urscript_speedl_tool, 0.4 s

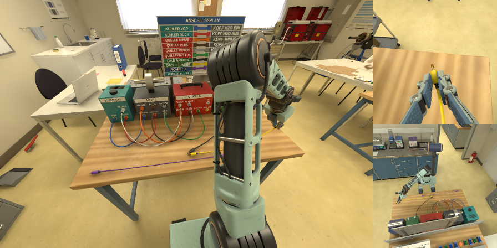R 501 455 512, 51 82 27, 51 -3 -86, 14. Base. Head -9 41. Camera 547, 0 66 75, 100 0 0

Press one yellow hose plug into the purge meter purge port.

speedl(in_tool([0.051, -0.096, 0.014, 0.35, 0.01, -0.60]), a=5)
rq_move(255)
set_base([0.000, 0.000, 0.000])
set_head([0.00, 0.00])
